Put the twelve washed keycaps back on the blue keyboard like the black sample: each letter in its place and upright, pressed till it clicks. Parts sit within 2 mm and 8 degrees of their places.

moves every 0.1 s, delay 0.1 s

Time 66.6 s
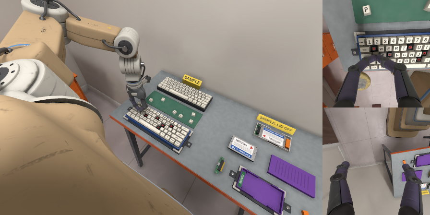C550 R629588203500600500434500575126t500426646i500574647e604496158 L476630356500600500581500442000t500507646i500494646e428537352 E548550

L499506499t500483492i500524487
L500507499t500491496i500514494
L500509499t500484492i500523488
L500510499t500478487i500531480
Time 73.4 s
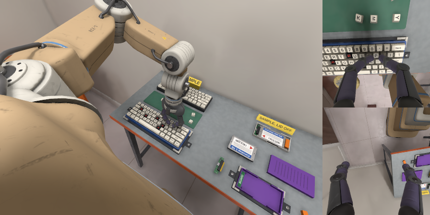C550 R629589203500600500434500575126t500426646i500574647e604496158 L512630335500600500581500442007t500512647i500488647e469536355 E548550

Lt500494500i500506500
Lt500495500i500506500
L499501499t500496498i500505498
L499503499t500488494i500517492
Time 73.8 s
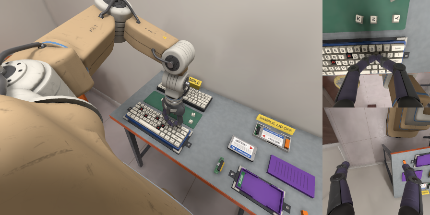C550 R629589203500600500434500575126t500426646i500574647e604496158 L512630335500600500581500442000t500506647i500493647e469536355 E548550

L498505499t500493497i500509496
L499506500t500496499i500506498
L499508499i500505498
L499510499t500492496i500511496
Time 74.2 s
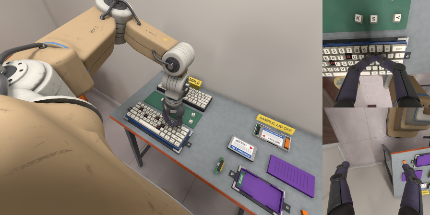C550 R629589203500600500434500575126t500426646i500574647e604496159 L512631336500600500581500442000t500506646i500494646e469537356 E548550

L499510500500500500500t500484492i500523489
Lt500476486i500533480
hold
hold
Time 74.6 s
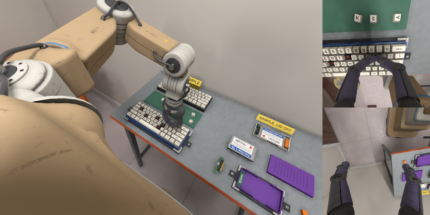C550 R629589203500600500434500575126t500426646i500574647e604496159 L512632336500600500581500442000t500505645i500494645e470538356 E548550

L498496500t500477487i500532481
L500485501500500500500t500486491i500522488
L511484506t500503498i500502497
L524490510500501500500t500515501i500488501
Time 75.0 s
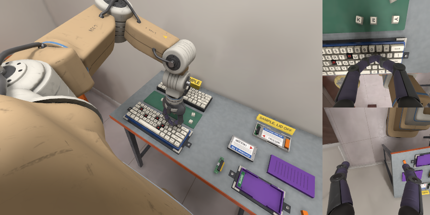C550 R629589203500600500433500575126t500426646i500574647e604496158 L514628336500600500581500442000t500506645i500495645e470535355 E548550

L536500515500502500500t500514501i500485502
L543508518i500487502
L540517517
L532521514501501499500
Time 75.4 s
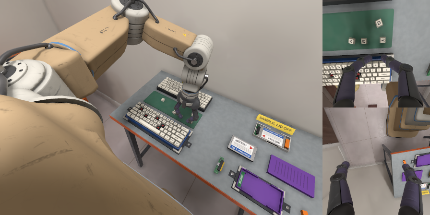C550 R629589203500600500434500575126t500426646i500574647e603496158 L530631343499600499580500440023t500520646i500481647e483537351 E548550

L518516508
L505508503
hold
L498500500
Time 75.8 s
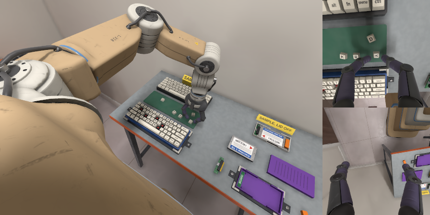C550 R629589202500600500433500575126t500426646i500574647e603496158 L535636345500600500580500440024t500520646i500480647e488541349 E548550

L499499500500500500500
hold
hold
L499504499500501500500t500495500i500505500
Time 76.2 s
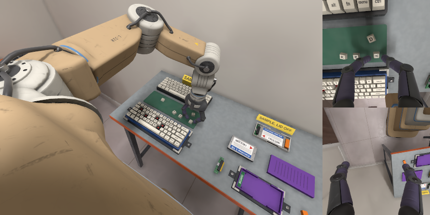C550 R629589202500600500434500575126t500426646i500574647e603496158 L535636346500600500580500440024t500520646i500480647e488541349 E548550

L499509499
L499508499t500495500i500505500
Lt500495500i500505500
Lt500495500i500505500
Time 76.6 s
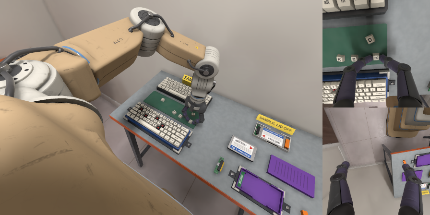C550 R629589202500600500434500575126t500426646i500574647e603496158 L536639345500600500579500439013t500514646i500485647e489542348 E548550

L498498500t500497500i500502500
L498494500t500498499i500503499
L497487500500499500500
L491476500500491500500i500503498
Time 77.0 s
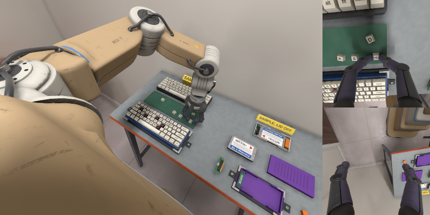C550 R629589202500600500434500575126t500426646i500574647e603496158 L535637345500600500579500439011t500514646i500486647e488541348 E548550

L483469500500482500500e483482508
L474475501500471500500e477480510
L467485501500463500500e472488510
L463494501499458500500e468498510
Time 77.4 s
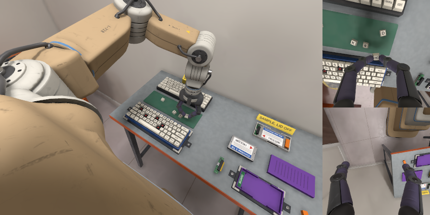C550 R629588202500600500434500575126t500426646i500574647e603496158 L526627346500600501596500472011t500514646i500486646e478534353 E548550

L459498501499453500500e464500510
L458499501500451500500e465497507
L457500500500451501500e464498506
L461499500500455501500
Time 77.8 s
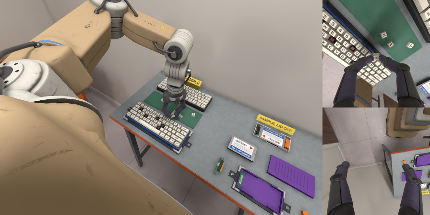C550 R629588202500600500434500575126t500426646i500574647e603496158 L510626346501600500592499539011t500514646i500486646e463533356 E548550

L464499501500458500500
L470502500499466500500
L478504500499474500500
L488505500500485501500
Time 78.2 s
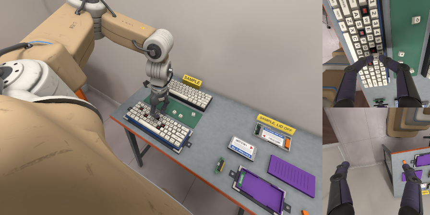C550 R629588203500600500434500575126t500426646i500574647e604496158 L498628346501600500562500579011t500514646i500486646e450535357 E548550

L496504500
hold
hold
L499499499
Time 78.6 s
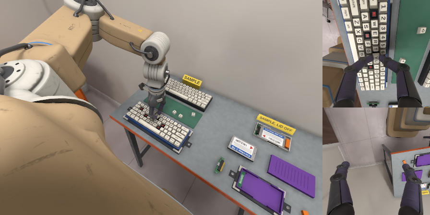C550 R629588203500600500434500575126t500426646i500574647e604496158 L497629347500600500558500581011t500514646i500486646e450536357 E548550

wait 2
L499501499500501500500
L500503499500502500500
L500503499
hold
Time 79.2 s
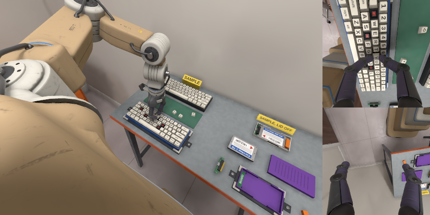C550 R629588203500600500434500575126t500426646i500574647e604496158 L497630347500600500560500580011t500514646i500486646e451537357 E548550

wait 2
Lt500499500i500501500
L499498500t500499500i500501500
Lt500502500i500498500
L499498499t500505500i500496500
L499498499
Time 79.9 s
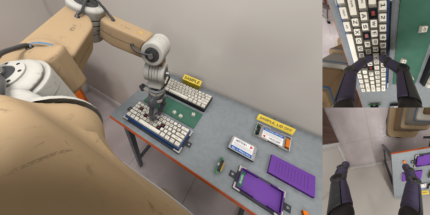C550 R629588203500600500434500575126t500426646i500574647e604496158 L497630347500600500560500580014t500515647i500485647e450537357 E548550

hold
hold
hold
L499498499500499499500t500493499i500505500
L499497499500498499500
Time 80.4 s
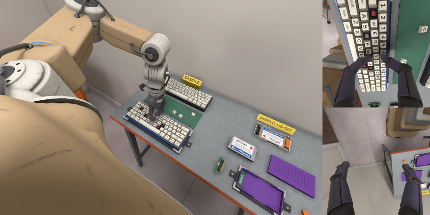C550 R629588203500600500434500575126t500426646i500574647e604496158 L497630347500600500560500580020t500519647i500482647e450537357 E548550

Lt500494500i500505500
L499497500t500495500i500505500
Lt500495500i500505500
L499499499t500495500i500505500
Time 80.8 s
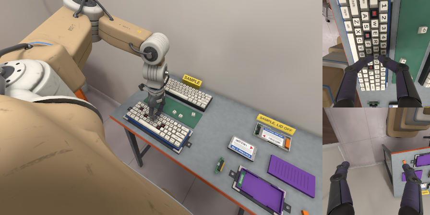C550 R629588203500600500434500575126t500426646i500574647e604496158 L496629347501600500558500581005t500510646i500488647e449536357 E548550

L499501499t500496500i500505500
L499503499t500497500i500505500
L500505499t500494497i500509496
L499506499t500485493i500521489
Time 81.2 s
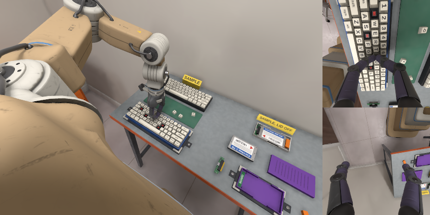C550 R629588203500600500434500575126t500426646i500574647e604496158 L496630347500600500558500581000t500506646i500492648e450537357 E548550

L499508500t500484492i500523488
L499510500t500477487i500533479
Lt500476486i500535478
hold
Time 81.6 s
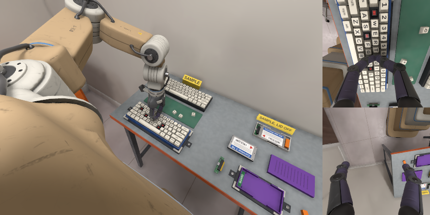C550 R629588203500600500434500575126t500426646i500574647e604496159 L497631347501600501558499581000t500506646i500492647e450538358 E548550

hold
L499497499t500479488i500532481
L501486501t500493495i500516491
L511484506500505500500t500509499i500496498
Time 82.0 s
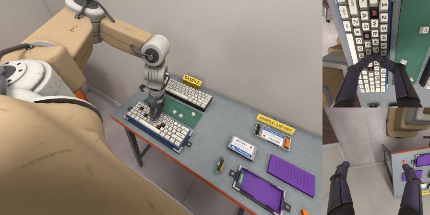C550 R629588203500600500434500575126t500426646i500574647e604496159 L497630347500600500558500581000t500504645i500493647e450537357 E548550

L521489512500510500500t500516501i500487500e521491500
L532500519500514500500e533494500
L538508524500516500500
L537516523501515500500t500503500
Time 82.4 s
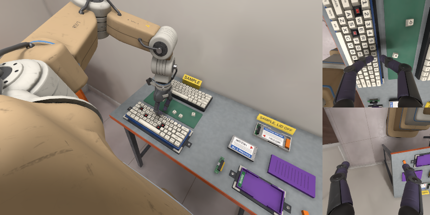C550 R629588203500600500434500575126t500426646i500574647e604496158 L507628353500600500570500571020t500519646i500483646e462535356 E548550

L529521517501512499500
L516516509501507499500
L504508503
L499502500
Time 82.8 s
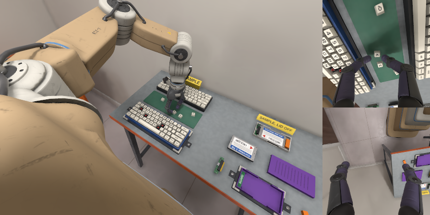C550 R629588202500600500433500575126t500426646i500574647e603496158 L517635359500600500580500561024t500521646i500480646e471538355 E548550

hold
hold
L499505500t500496500i500504500
L498509500
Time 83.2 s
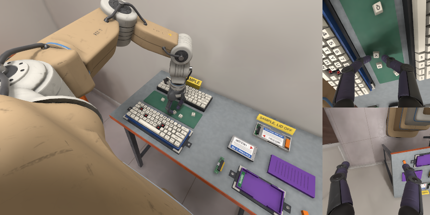C550 R629588202500600500434500575126t500426646i500574647e603496158 L517636359500600500579500561024t500521646i500480646e471539355 E548550

L498507499t500496500i500504500
L499502499t500496500i500505500
Lt500496500
L499498500t500496500i500505500
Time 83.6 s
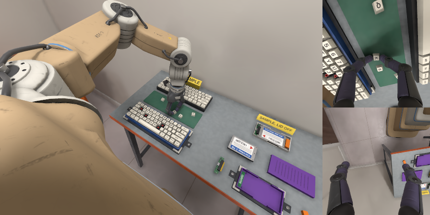C550 R629588202500600500434500575126t500426646i500574647e603496158 L517638359500600500579500561013t500515646i500485647e471540355 E548550

L499493500t500499500i500501500
L498487498500499500500i500503499
L491476486500495500500t500498499i500504498
L483469474500491500500
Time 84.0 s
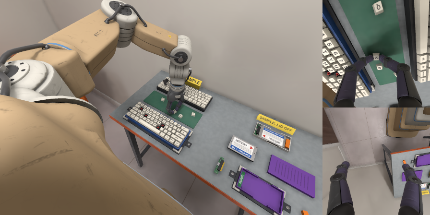C550 R629588202500600500434500575126t500426646i500574647e603496158 L517635359500600500579500562012t500514646i500486647e468537355 E548550

L475475462500487500500t500497499i500503499
L471486456499484500500
L472497458499484500500
L477503467499487501500e493503501
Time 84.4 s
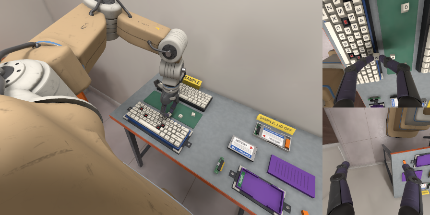C550 R629588202500600500434500575126t500426646i500574647e604496158 L507627343501600501565499576011t500514646i500487647e459536357 E548550

L486505480499493501500e499502501
L495504492
hold
hold
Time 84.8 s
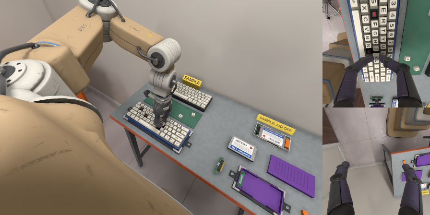C550 R629589203500600500434500575126t500426646i500574647e604496158 L502629336500600500558500581011t500514646i500487647e459537357 E548550

hold
L499501500
L499504500
hold
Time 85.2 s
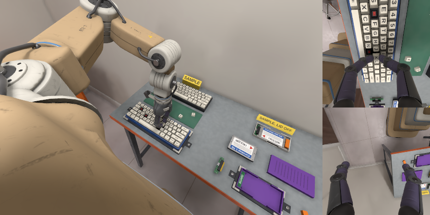C550 R629589203500600500434500575126t500426646i500574647e604496158 L502630337500600500559500581011t500514646i500487647e459537357 E548550

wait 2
Lt500498499
L499498499t500499500i500501500
Lt500501500i500499500
Lt500503500i500497500
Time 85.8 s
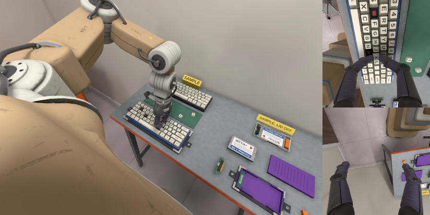C550 R629589203500600500434500575126t500426646i500574647e604496158 L502630336500600500559500581011t500514646i500486647e459538357 E548550

Lt500505500i500496500
Li500496500
Lt500502500
hold
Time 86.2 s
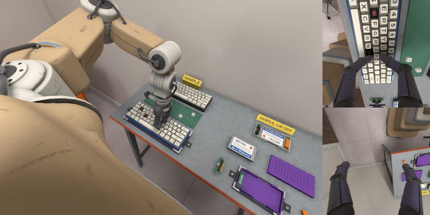C550 R629589203500600500434500575126t500426646i500574647e604496158 L502630336500600500559500581021t500519646i500482647e459538357 E548550

Lt500495500i500506500
L499498500i500506500
L499497500t500495500i500506500
Lt500495500i500506500
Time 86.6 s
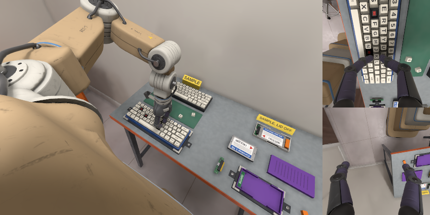C550 R629589203500600500434500575126t500426646i500574647e604496158 L502630337500600500559500581011t500514646i500487647e459537357 E548550

L499497499t500495500i500506500
Lt500495500i500506500
L499499499t500495500i500506500
L499501499t500498499i500504498
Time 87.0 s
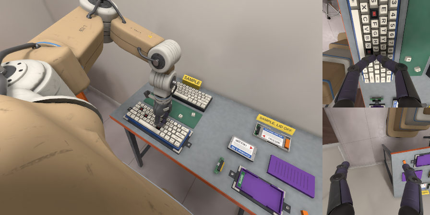C550 R629589203500600500434500575126t500426646i500574647e604496158 L502630336500600500558500581000t500508646i500493647e459537357 E548550

L499503500t500490496i500515493
L499505500t500488494i500518490
L499506499t500495498i500508497
L500508500t500497499i500505499
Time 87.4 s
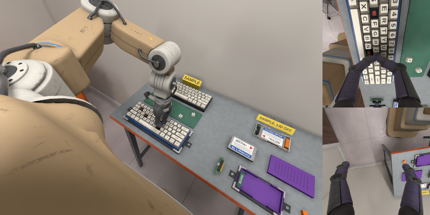C550 R629589203500600500434500575126t500426646i500574647e604496158 L502631337500600500559500581000t500507646i500495646e459538357 E548550

L500510500t500489495i500516493
Lt500480489i500527484
Lt500476487i500532480
Lt500477487
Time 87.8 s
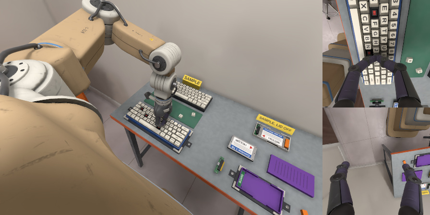C550 R629589203500600500434500575126t500426646i500574647e604496159 L503632337500600500559500581000t500506645i500496645e460539357 E548550

hold
L499507499i500531481
L499496499t500486492i500521488
L501485501t500502498i500501498
L511484509500501500500t500513500i500486501
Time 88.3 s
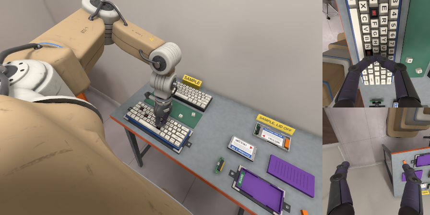C550 R629589203500600500434500575126t500426646i500574647e604496159 L503630337500600500559500581000t500506645i500496645e460537357 E548550

L522490518500502500500t500513501i500484502
L534501526500503500500
L540508531500504499500e533500495
Re500501502 L538516531501505499500e536506493
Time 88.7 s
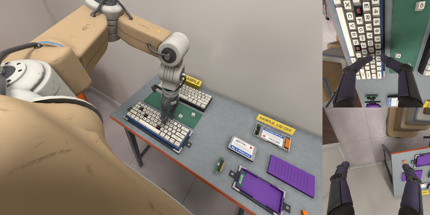C550 R629589203500600500434500575126t500426646i500574647e604496158 L514628345500600499561501579022t500520646i500481647e469536356 E548550

L530520525501504499500
L517516514
L505508504
L499502500
